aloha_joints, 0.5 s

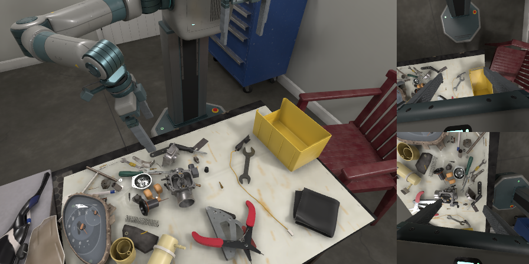R joints 89 71 -80 102 102 -87 138, 567 -423 226, 9 26 -96, -96 28 -1, 128. L joints 109 11 -75 107 -66 101 -79, 441 -39 381, 0 0 -100, 0 100 0, 128. Torso joints 652. Camera 1120 -538 815, -60 30 -74, 44 90 1
[1.900, 0.193, -1.309, 1.876, -1.159, 1.768, -1.374, 1.00, 1.559, 1.240, -1.391, 1.786, 1.780, -1.516, 2.415, 1.00, 0.652]

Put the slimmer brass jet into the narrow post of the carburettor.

[1.900, 0.192, -1.308, 1.875, -1.159, 1.769, -1.374, 1.00, 1.598, 1.256, -1.461, 1.862, 1.750, -1.525, 2.449, 1.00, 0.651]
